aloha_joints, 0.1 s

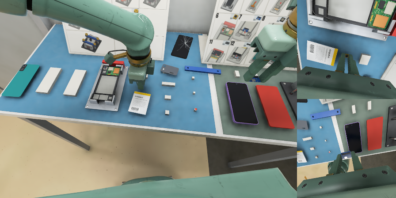R joints 119 74 -92 133 -118 120 -151, 375 -304 983, 0 0 -100, -19 -98 0, 29. L joints 122 0 -127 89 132 -65 168, 484 -13 844, 0 0 -100, 97 -25 0, 10. Torso joints 241. Base. Camera 176 -7 1258, 51 -5 -86, -11 -99 0
[2.122, -0.006, -2.220, 1.555, 2.309, -1.135, 2.941, 0.09, 2.071, 1.297, -1.604, 2.314, -2.056, 2.092, -2.635, 0.27, 0.241, 0.000, 0.000, 0.000]

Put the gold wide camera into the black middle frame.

[2.179, 0.032, -2.189, 1.574, 2.371, -1.192, 2.926, 0.07, 2.070, 1.296, -1.605, 2.314, -2.056, 2.092, -2.635, 0.23, 0.241, 0.000, 0.000, 0.000]
